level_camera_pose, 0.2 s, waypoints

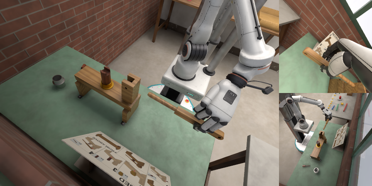R 308 500 237, -22 98 2, -49 -9 -87, 19, tips 22 45 176, 34 85 178, 9 86 178, -14 61 80, -31 60 72. Base. Camera 757, 9 80 59, 99 -11 0
R577625309478598502451491413019t500500500i500500500m500500500r500500500l500500500 B500500500

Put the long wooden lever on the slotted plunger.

R562608312478598502451491413004t503527490i498486495m499487494l501499500
